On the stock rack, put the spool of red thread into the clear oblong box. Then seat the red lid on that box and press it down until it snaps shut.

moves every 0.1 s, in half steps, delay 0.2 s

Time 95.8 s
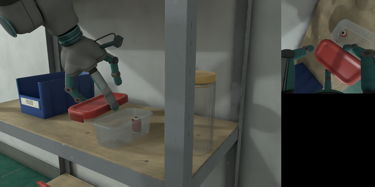C513 R473539420534586539450552430108t500438679i557532679m444532679e435413309

hold
Rm511498499
R502502501i488497499
R501496491
R504490479i487497499m512498499
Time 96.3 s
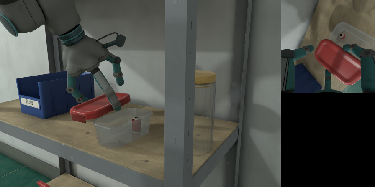C513 R474539418534586539450551430108t500438679i556532679m444532679e435413308

R522492469500502500500i487498499
R542498463501504498500
R550500463i487498499m513497499e518478471
R547502466499502497500i486498499e518474478
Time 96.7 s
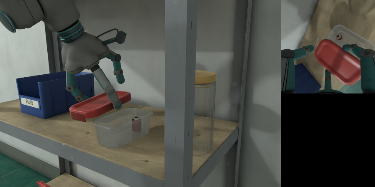C513 R476536414534586539450552431108t500438679i556531679m444532679e436410304

R537502479e513480487
R526504488497500498500m514498499
R514504497i486498499
Ri485498498
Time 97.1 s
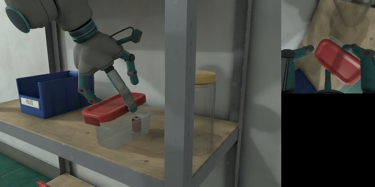C513 R486536406537585539450553432107t500438679i556531679m444531679e440406301

Rm515497498
hold
Rm516497498
Ri484498498
R502502504
Rm517498498
hold
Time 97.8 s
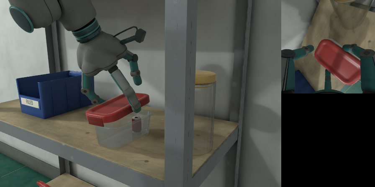C513 R488536406537585538450552431107t500438679i556531679m444531679e441406302

Ri483499498
Rm518497498
R501502503
R501506503i483498498
R500514500m519497498
R501520498500502500500i482498498
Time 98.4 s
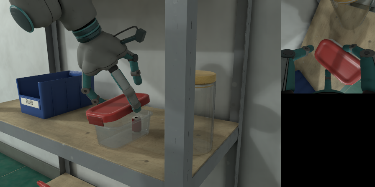C513 R488536406537585538450552431107t500438679i555532679m444531679e441406302

R502520501
R503518502m520497497
R508512503
R513506506i481498497
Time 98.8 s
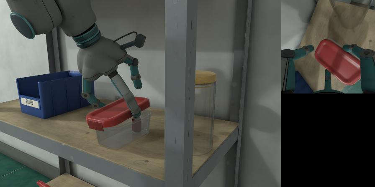C513 R488539405537585537450552431107t500438679i556532679m444531679e441408302

R516504505
R514504504m521497497
R511504505
R508506503i480497497
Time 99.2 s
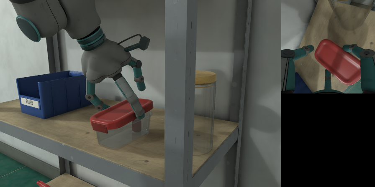C513 R490540406537585537450552431107t500438679i556532679m444531679e442410303

R505508503
R505510503m522497497
R505512503502502501500
R504512500502502504500i479497497
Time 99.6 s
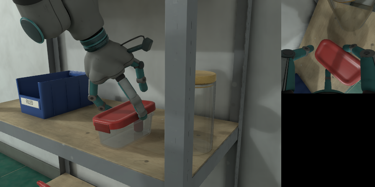C513 R492541406537585537450552431107t500438679i556532679m444531679e443410303

R504510500504500505500m522497497
R504508500504500505500
R504508500504500505500i478497496
R504508500504500505500m523497496
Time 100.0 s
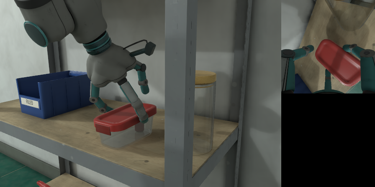C513 R492543406535585539448553433107t500438679i556532679m444531679e444412303

R502508501
hold
Rm524497496
Ri477497496
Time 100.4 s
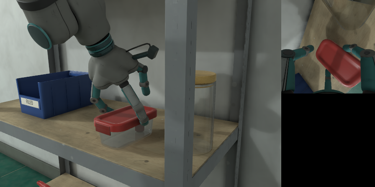C513 R493544406533585541446553434107t500438679i556532679m444531679e445412302

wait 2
Rt500487500i488503499m513504499
Rt500486500i491506499m510506499
Rt500489500i493507500m507507500
R502506501i495506500m505506500
Ri496504500m503505500
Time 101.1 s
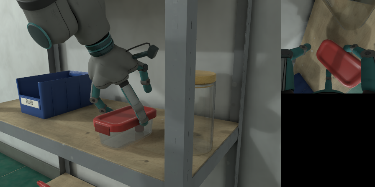C513 R493543406533585541446553434118t500426679i557535679m444535679e444412302

Ri498504500m501504500
Ri500503500m500504500
Ri501503500m499503500
Ri502503500m498503500
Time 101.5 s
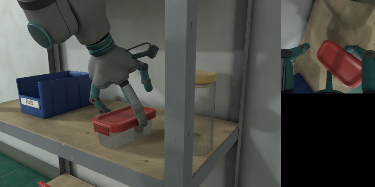C513 R493543406533585541446553434124t500424679i557539679m443540679e445412302

Ri503503500m497503500
Ri506499500m494499500
Ri507497500m493496500
hold
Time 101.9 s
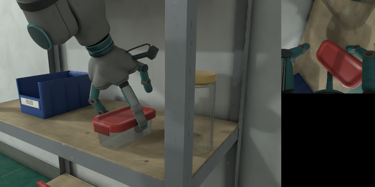C513 R493544406533585541446553434129t500424679i560542679m440543679e444412302

hold
R502496504
R502486504501500498500m499500500
R502476504504500498500e496478481
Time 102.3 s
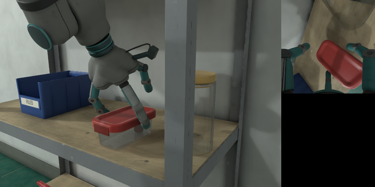C513 R493544406533585541446553434133t500424679i566539679m434539679e444412302

R502472504504500498500e498470480
R504470505502498497500e499472483
R504478505501498498500e498476485
R502490504e497484486
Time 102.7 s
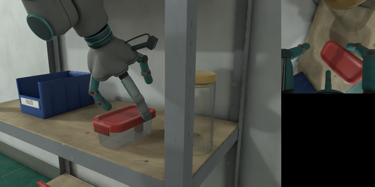C513 R493537406535583543448555435133t500424679i566539679m434538679e444409300

R501498503e498490489
R501502503500500500500e498494489
Re498496489
hold
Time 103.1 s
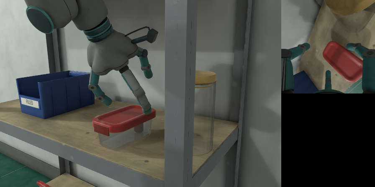C513 R493535407535583544448556435133t500424679i566539679m434538679e444406299

R495502508
R480502516501500498500
R465504525504500498500e485500498
R453504534504500498500
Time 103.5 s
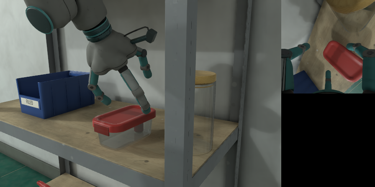C513 R492534408535583544448556436133t500424679i566539679m434538679e444406299

R451504536504500498500
R457510530504498498500
R471518520
R488524511
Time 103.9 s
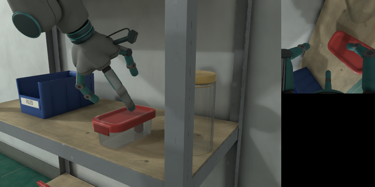C513 R482535414537580546450559437133t500424679i566539679m434538679e441408302

R497524508
R502522501
R500524500
R502528501i501504501e503508495
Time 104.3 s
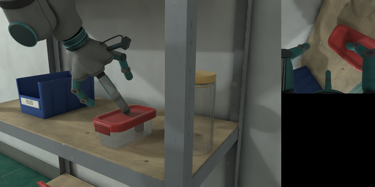C513 R479538416538580547451560437132t500424679i566536678m434538679e439412303

R503526499e504508493
R503524499i501508501e504510486
Ri502509501
Ri503510502
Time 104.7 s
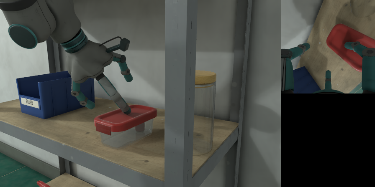C513 R479539416539580545451560436131t500424679i566531678m434538679e439412306

Ri503511502
R503512499i503512502
R503496499i503514501
R503478499i504515500
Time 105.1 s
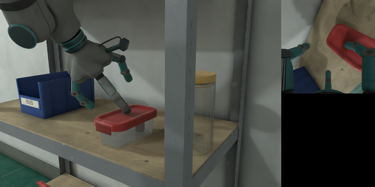C513 R479539416539580545451559436131t500423679i566531679m434538679e439411306

R501464498i502513499
R491458485i500502499
R472468458499502502500i498494500
R456482439i498492500e480446449
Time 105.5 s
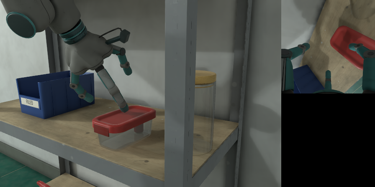C513 R479533415537580547451560437138t500424679i569547679m434538679e439407303

R450484430498502503500e482440450
R448486429e480444449
R454488435496502502500e481448455
R463494446e485456467
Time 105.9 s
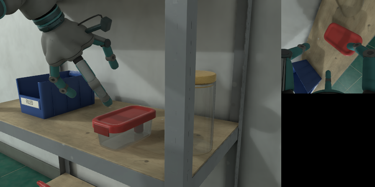C513 R469527402537581546449559438134t500424679i567539679m434538679e436397294

R475494465e488468474
R487500480
hold
R500504500497500501500
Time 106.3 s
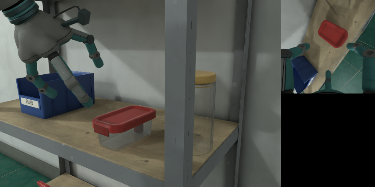C513 R461525391537581545448558437134t500424679i567539679m434538679e433389287

hold
hold
hold
hold
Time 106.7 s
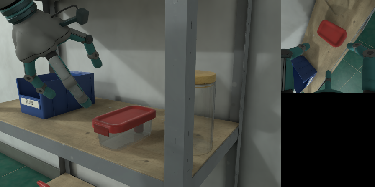C513 R461525390536582544448557437134t500424679i567539679m434538679e433388287

hold
hold
hold
hold
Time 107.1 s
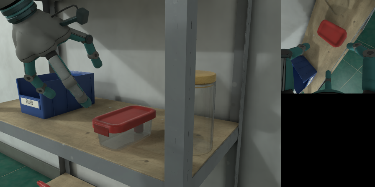C513 R461525391536582544448557437134t500424679i567539679m434538679e433388287

hold
hold
hold
hold
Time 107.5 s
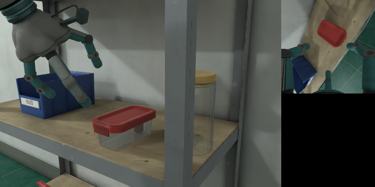C513 R461525391536582544448557437134t500424679i567539679m434538679e433388287

done
